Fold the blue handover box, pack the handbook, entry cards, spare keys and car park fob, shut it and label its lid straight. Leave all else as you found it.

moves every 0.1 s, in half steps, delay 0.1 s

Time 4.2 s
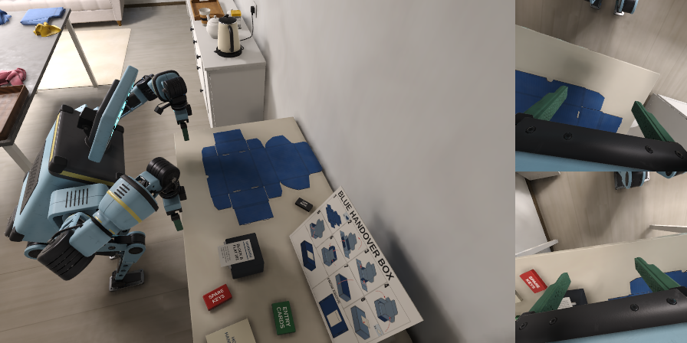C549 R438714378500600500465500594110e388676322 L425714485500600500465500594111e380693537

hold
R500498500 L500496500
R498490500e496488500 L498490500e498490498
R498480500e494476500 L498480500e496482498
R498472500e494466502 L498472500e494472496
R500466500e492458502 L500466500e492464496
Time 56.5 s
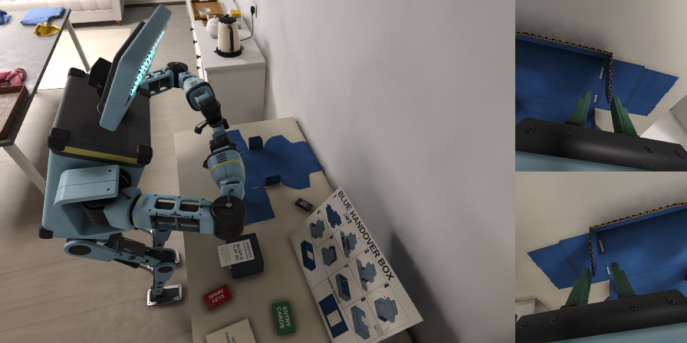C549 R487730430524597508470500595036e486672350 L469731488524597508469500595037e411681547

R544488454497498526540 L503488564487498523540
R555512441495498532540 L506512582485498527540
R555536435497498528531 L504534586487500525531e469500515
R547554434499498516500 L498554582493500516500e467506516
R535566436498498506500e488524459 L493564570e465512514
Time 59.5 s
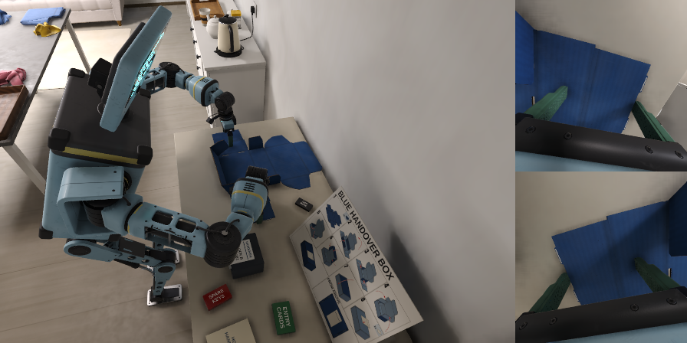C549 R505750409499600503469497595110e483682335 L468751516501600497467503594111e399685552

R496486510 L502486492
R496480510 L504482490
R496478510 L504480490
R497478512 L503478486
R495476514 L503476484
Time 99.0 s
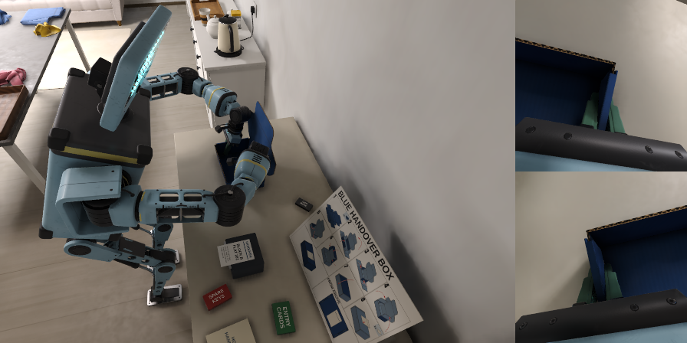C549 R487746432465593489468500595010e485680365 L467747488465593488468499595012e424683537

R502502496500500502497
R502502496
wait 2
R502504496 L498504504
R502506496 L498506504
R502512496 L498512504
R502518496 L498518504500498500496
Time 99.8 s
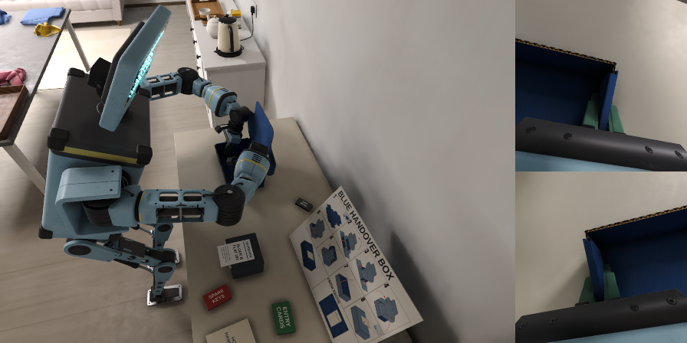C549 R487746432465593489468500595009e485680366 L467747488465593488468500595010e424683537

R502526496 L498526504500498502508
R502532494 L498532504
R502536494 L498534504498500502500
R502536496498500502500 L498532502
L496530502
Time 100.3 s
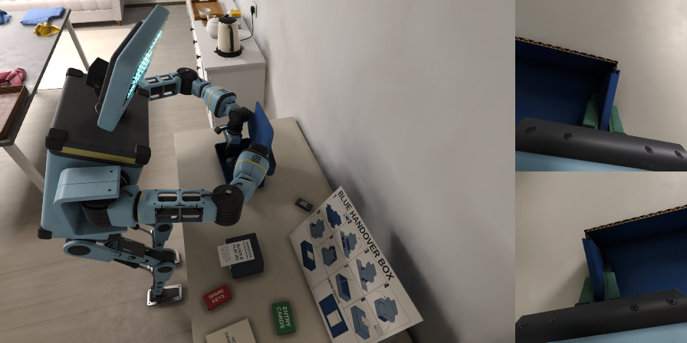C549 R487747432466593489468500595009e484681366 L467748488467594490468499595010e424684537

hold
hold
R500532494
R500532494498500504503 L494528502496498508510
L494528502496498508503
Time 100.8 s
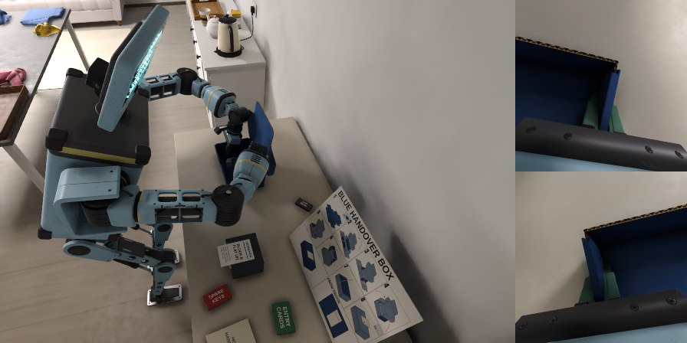C549 R487747432467594489467500595009e484681366 L467748488468594489468500595010e423684537

hold
hold
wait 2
R496524492495502512500
hold
hold
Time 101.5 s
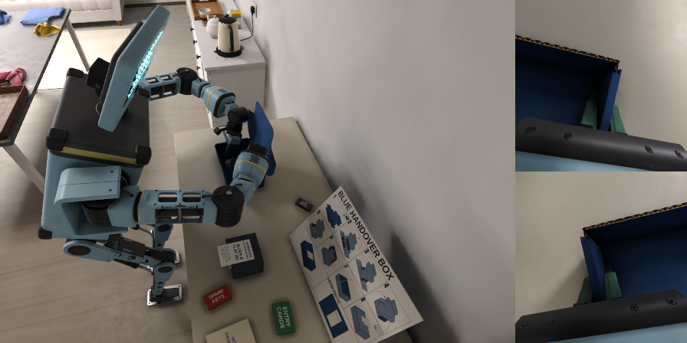C549 R487748432469595490467499595012e485681365 L468749488470595489467500595013e423684538

R496526494e496510506 L492524502
R496528494 L492522502
R496530494 L492520500
R496534494 L492516500
R494536494 L494514500
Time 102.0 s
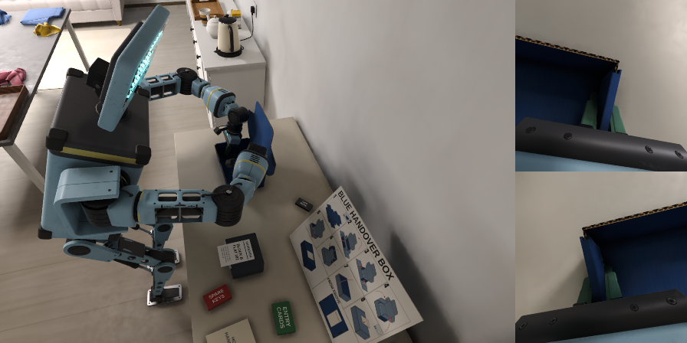C549 R487748432470595490467499595012e485680365 L468749488469595489467500595013e423684537

R494538494 L494514498e508500494
hold
L496514500
hold
L496516500
hold
R492532490
R492528492491500516520 L496516500498500508520
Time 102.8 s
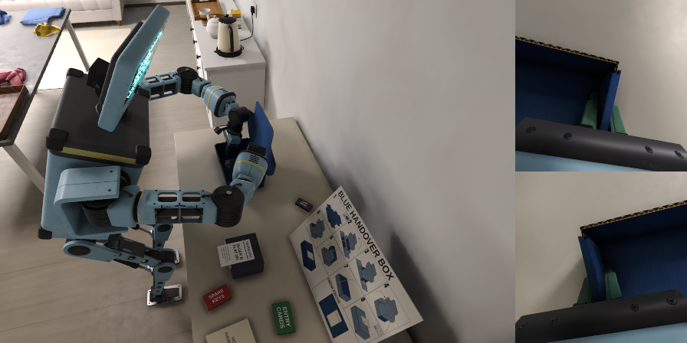C549 R488748433471595492468499595012e485680365 L467748488468594488467500594013e424683537

R492522492 L496514500
R492516494
R494510494 L496512500
R494504496 L496508500
R496502496 L498504500
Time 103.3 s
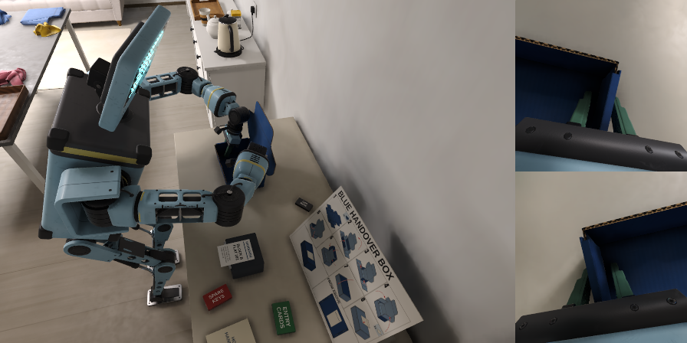C549 R487747432469595490468500595032e485680365 L467748488467594489467500594033e423683537

R498500496 L498500500
R500498498 L500498500
R500498498 L500498500
R500498500
hold
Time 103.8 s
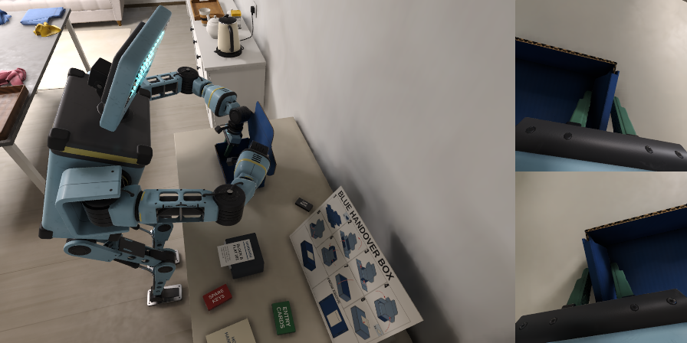C549 R487746432466593488468500595032e485680366 L467747488465593488467500594033e424682537

hold
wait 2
R498504498
hold
R498504498
hold
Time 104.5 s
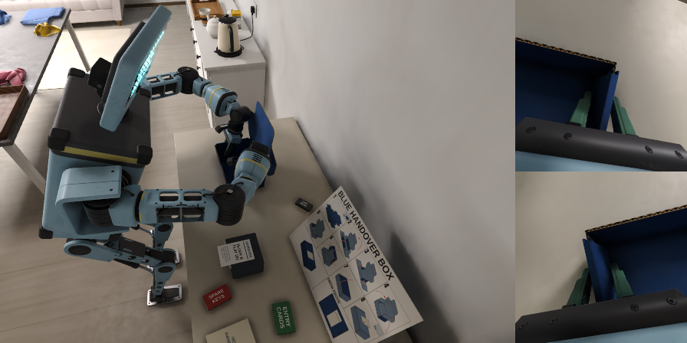C549 R487746432465593488468500595032e485680366 L467747488465593488467500594033e424682537

hold
R498502498498500500483 L498500502502502502483
R498500498 L498498502
R498500498498500500500 L498498502502500502500
R500500496496500500500 L498498504502500502500
R500500496496498500500 L498500504504500502500
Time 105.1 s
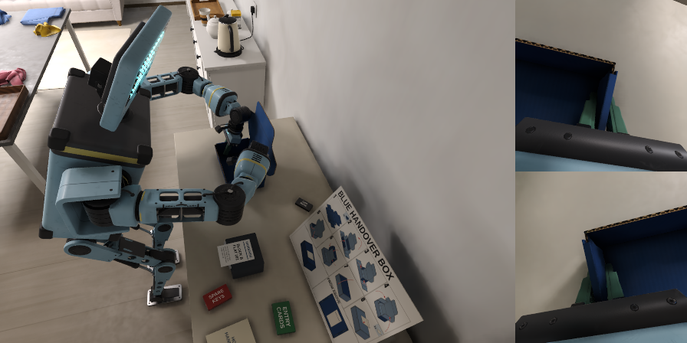C549 R487746432465593487468501595015e485680366 L467747488464593489468499595016e424682537

R502500496
R502504496498500500500 L498504502
R502508496 L498506504
R502512496498500500500 L498512504
R502516496 L498516504502502502500
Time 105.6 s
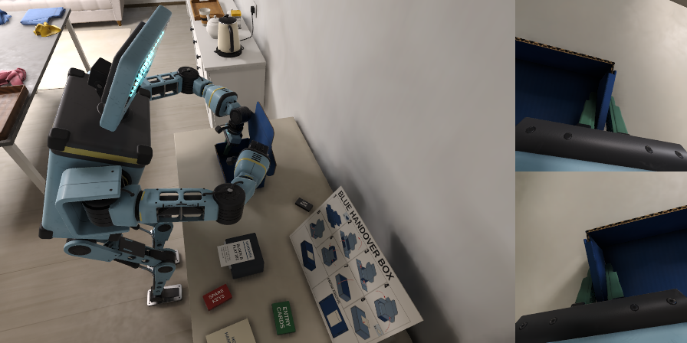C549 R487746431466593485467503594015e485680366 L467747488464593491468497595016e424682537

R502522496496500500500 L498520504504502504500
R502526494 L496526506
R500528494494500502500 L496530506504500504500
R500530492 L496530506504502506500
R498530492 L494530506
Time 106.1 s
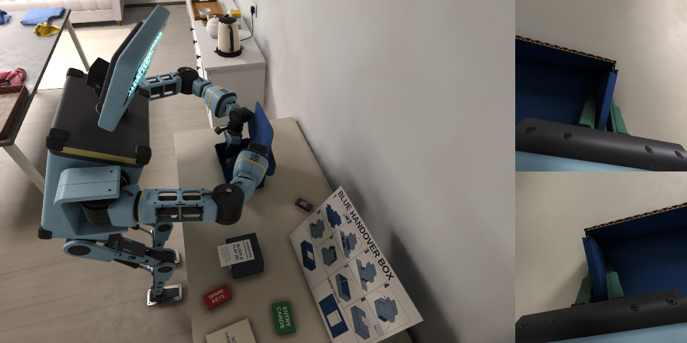C549 R487747431469594485467504594016e484680367 L467748488466594492468497595017e424683537

hold
R498528492492498508500 L492526506
hold
hold
hold
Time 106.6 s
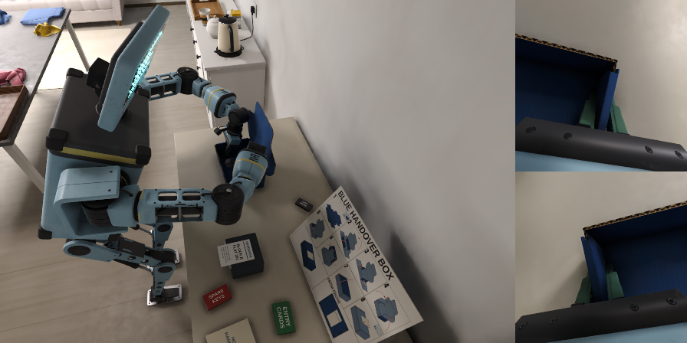C549 R487748431471595486467504594016e485680367 L467749489468594493468496595017e424683537

hold
hold
hold
hold
hold
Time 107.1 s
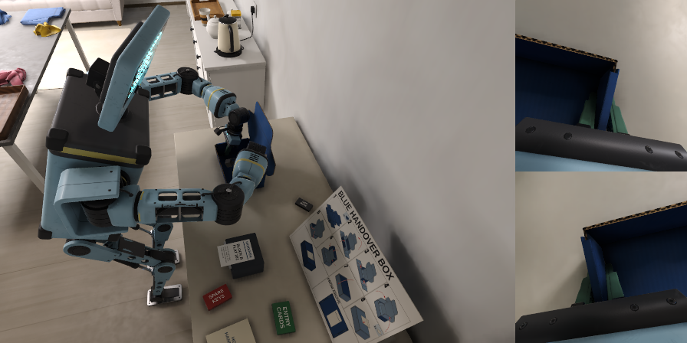C549 R487748431471595486467504594016e485680367 L467749489468594493468496595017e424683537

hold
R496524492
hold
hold
hold
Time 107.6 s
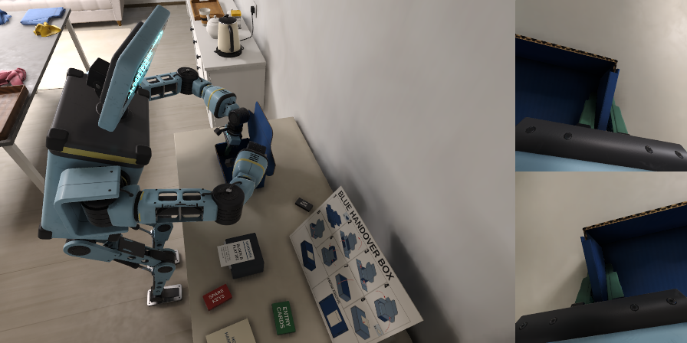C549 R488748431471595486467504594016e485680367 L467749489468594493468496595017e424683537

hold
hold
hold
hold
hold
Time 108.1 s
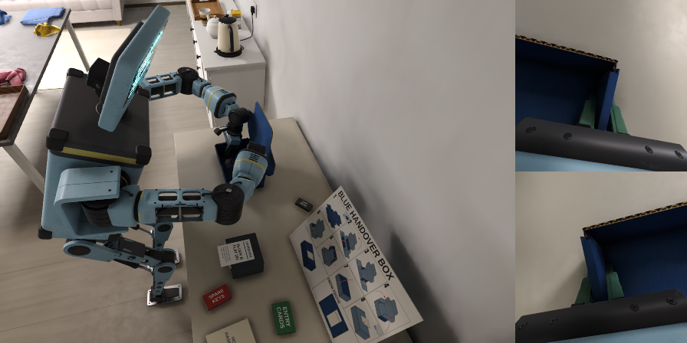C549 R488748431471595486467504594016e485680367 L467749489468594493468496595017e424683537

hold
hold
hold
R496524492
R496526492 L492520504
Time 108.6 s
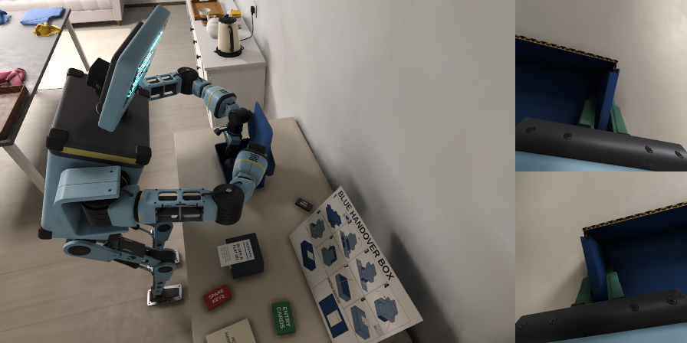C549 R488748431471595486467504594016e485680367 L467749489468594493468496595017e424683537

R496530492 L492518504
R496532492 L492514502
R496534490 L492512502499500512500
R496536490 L492510502
R494536490
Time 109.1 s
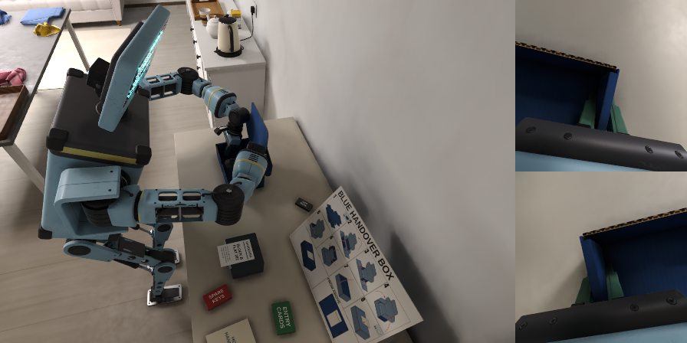C549 R488748431472595486467504594015e485680366 L467749488467594492468496595017e424683537

Re495516518
hold
hold
R492532490 L494516502
R492528490491500516516 L494520504
R492522492493500516500 L494524504
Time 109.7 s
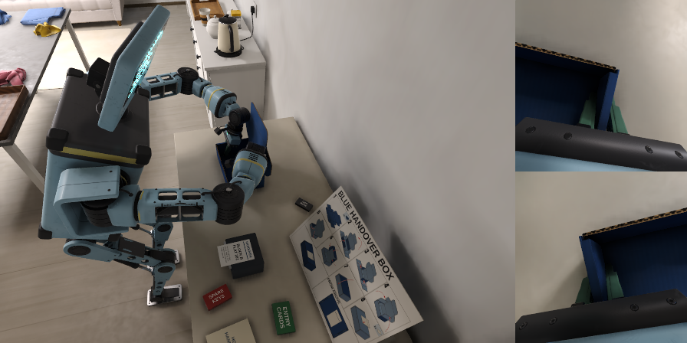C549 R488748431473595486467504594015e485679366 L467748488466594492468496595016e424683536

R492514494 L494530506502500510500
R492506498495500516500 L494534506
R492500500499500514500 L492534506
R494498502 L492528504
R496498504500502508500 L492522504499500514516
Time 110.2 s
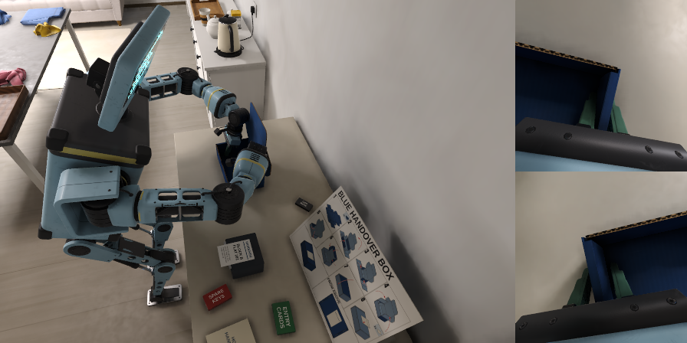C549 R487747431469594486467503594031e485680367 L467749488468595493468496595016e424683537

R498498506502502506500 L492512500
R502498504504500504500 L492502498497500512500
L494498496492500510500
L496494496492500508500
L500494496494500506500
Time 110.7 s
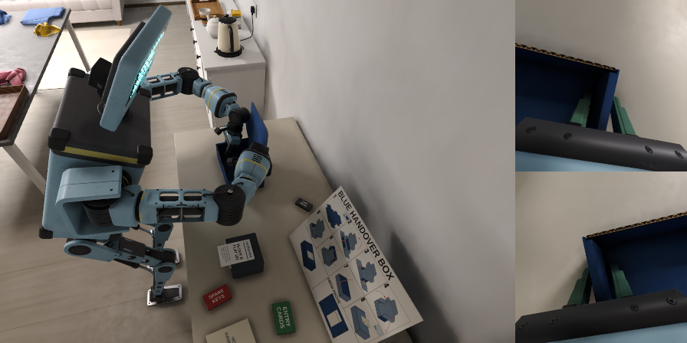C549 R487746432465593488467500595031e485680366 L467748488466594491468497595032e424683537

L502496496494500502500
hold
hold
hold
hold
hold
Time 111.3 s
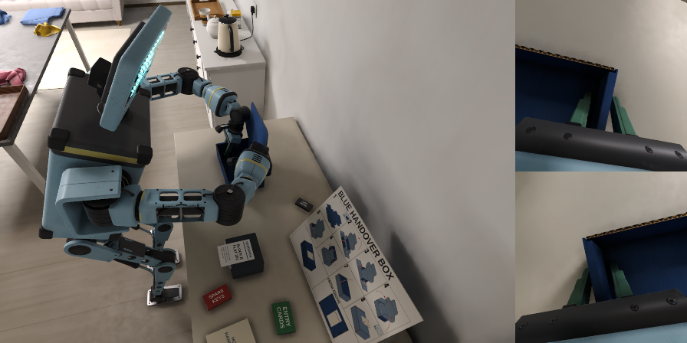C549 R487746432465593488467500595031e485680366 L467747488465593488468500595032e424683537

L498502500
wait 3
R502490500502500496500 L502490500502500496500
R504474502503500488500 L504476500505498488500
R506452502507500478500 L506452502507500476500e487462521
R506434502511500469500 L506434502509500468500
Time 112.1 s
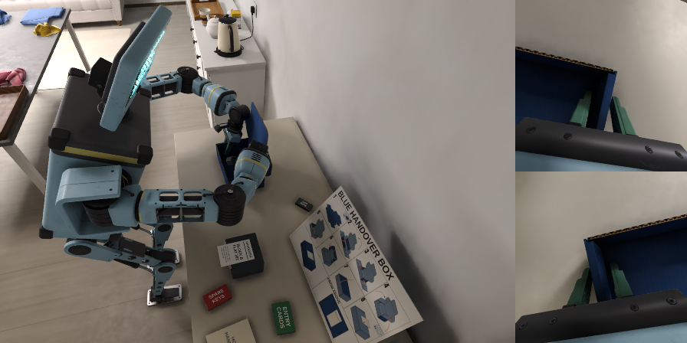C549 R487744432469594489467500595031e485678364 L467745488469594490467499594032e423682538

R504418498513500467500e506436462 L502418504511502467500
R499414488511500469540e502434458 L494408504509508472508
R498434460507500480540e499454440 L486406507501524478500
R499460432504500490540e494472422 L480410509497544486500
R502484408500498496540 L485426515494560492500
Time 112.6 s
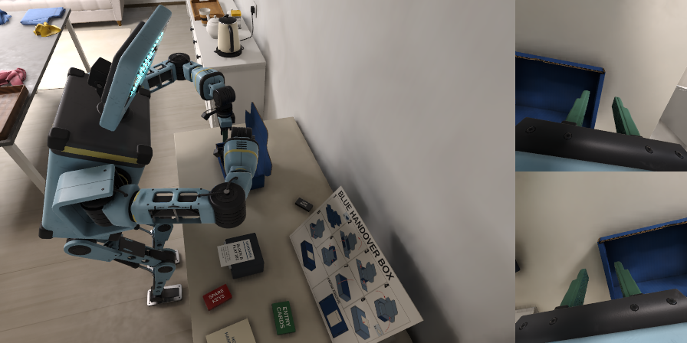C549 R488724428495600499467500595053e486663352 L467722489495600497475501597040e416669545

R503492398500498498540 L499440520492570494500
R501502394500498500528 L515464525492572496500
R501500396 L529472529492572494500
R499502396e460498404 L537472530492570492500e502492498
R499502394e452496406 L542466532494570490500e506486496
